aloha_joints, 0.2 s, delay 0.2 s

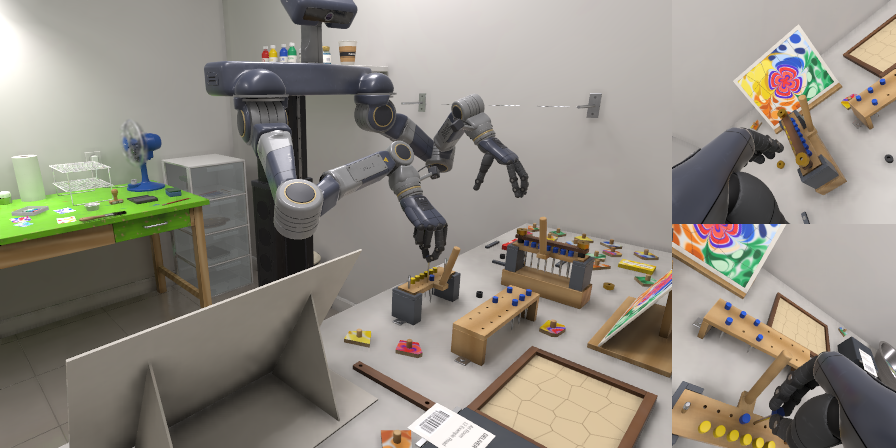R joints 19 60 -86 106 24 -103 89, 450 -30 144, 0 0 -100, 97 -23 0, 2, tips 15 37 124, 24 53 125, 6 56 125, -10 42 56, -22 41 51. L joints 67 63 -65 118 51 -92 33, 462 270 249, 0 0 -100, -100 0 0, 96, tips 15 12 123, 21 -106 124, 4 -106 125, -13 -107 122, -28 -104 102. Torso joints 615. Base. Camera 958 -848 509, -67 68 -29, 71 70 -1
[1.170, 1.094, -1.141, 2.051, 0.894, -1.609, 0.569, 1.00, 0.015, 0.012, 0.123, 0.021, -0.106, 0.124, 0.004, -0.106, 0.125, -0.013, -0.107, 0.122, -0.028, -0.104, 0.102, 0.324, 1.053, -1.507, 1.852, 0.422, -1.798, 1.554, 0.02, 0.015, 0.037, 0.124, 0.024, 0.053, 0.125, 0.006, 0.056, 0.125, -0.010, 0.042, 0.056, -0.022, 0.041, 0.051, 0.615, 0.000, 0.000, 0.000]

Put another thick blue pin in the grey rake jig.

[1.171, 1.093, -1.141, 2.051, 0.893, -1.609, 0.568, 1.00, 0.015, 0.012, 0.123, 0.021, -0.106, 0.124, 0.004, -0.106, 0.125, -0.013, -0.107, 0.122, -0.028, -0.104, 0.102, 0.345, 1.007, -1.589, 1.816, 0.366, -1.726, 1.586, 0.00, 0.016, 0.047, 0.121, 0.023, 0.050, 0.124, 0.006, 0.050, 0.123, -0.010, 0.042, 0.056, -0.021, 0.041, 0.052, 0.616, 0.000, 0.000, 0.000]
